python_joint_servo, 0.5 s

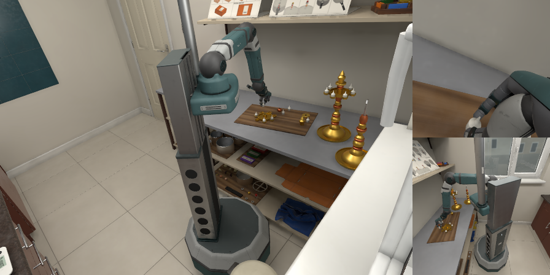R joints -66 74 91 -26 28, 277 559 82, -21 22 -95, 72 69 0, 7, tips 15 31 124, 16 60 125, 7 45 65. Torso joints 810. Base. Camera 244 -1036 865, -21 82 -53, 98 15 -15
arm.servo_j([-1.151, 1.299, 1.581, -0.447, 0.494])
arm.gripper.move(0.007)
arm.move_thumb(0.015, 0.031, 0.124)
arm.move_index(0.016, 0.060, 0.125)
arm.move_middle(0.007, 0.045, 0.065)
torso.move(0.810)
base.move(0.000, 0.000, 0.000)

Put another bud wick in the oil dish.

arm.servo_j([-1.160, 1.357, 1.566, -0.487, 0.494])
arm.gripper.move(0.000)
arm.move_thumb(0.016, 0.036, 0.123)
arm.move_index(0.017, 0.055, 0.124)
